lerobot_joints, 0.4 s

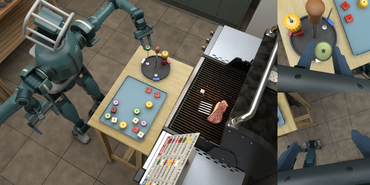R joints 155 82 -105 121 -66 114 -137, 304 -361 285, 29 -1 -96, 0 -100 1, 110. L joints 102 94 -78 120 -81 76 4, 409 378 186, 52 -23 -82, -40 -92 0, 37. Torso joints 413. Base. Camera 943 -515 1453, -27 40 -87, 83 56 0
{"right_j1.pos": 155.5, "right_j2.pos": 81.9, "right_j3.pos": -105.2, "right_j4.pos": 121.2, "right_j5.pos": -66.5, "right_j6.pos": 114.3, "right_j7.pos": -136.8, "right_grip.pos": 100, "left_j1.pos": 102.3, "left_j2.pos": 94.5, "left_j3.pos": -78.4, "left_j4.pos": 120.4, "left_j5.pos": -80.6, "left_j6.pos": 76.1, "left_j7.pos": 4.1, "left_grip.pos": 33, "t1.pos": 413.4, "forward.pos": 0.0, "left.pos": 0.0, "turn_left.pos": 0.0}

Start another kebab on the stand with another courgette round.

{"right_j1.pos": 155.5, "right_j2.pos": 81.9, "right_j3.pos": -105.2, "right_j4.pos": 121.2, "right_j5.pos": -66.5, "right_j6.pos": 114.3, "right_j7.pos": -136.8, "right_grip.pos": 100, "left_j1.pos": 99.9, "left_j2.pos": 94.7, "left_j3.pos": -80.2, "left_j4.pos": 121.1, "left_j5.pos": -82.6, "left_j6.pos": 72.2, "left_j7.pos": 4.2, "left_grip.pos": 28, "t1.pos": 413.4, "forward.pos": 0.0, "left.pos": 0.0, "turn_left.pos": 0.0}
